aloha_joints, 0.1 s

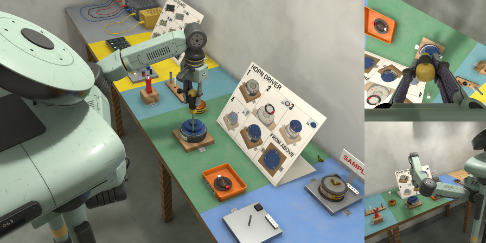R joints -68 107 69 95 70 108 137, 683 148 230, 0 0 -100, -17 99 0, 31. Torso joints 618. Base. Camera -5 -594 924, 51 60 -62, 76 -65 0
[-1.195, 1.868, 1.212, 1.662, 1.225, 1.886, 2.393, 0.26, 0.618, 0.000, 0.000, 0.000]

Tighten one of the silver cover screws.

[-1.196, 1.866, 1.214, 1.664, 1.226, 1.884, 2.389, 0.00, 0.617, 0.000, 0.000, 0.000]
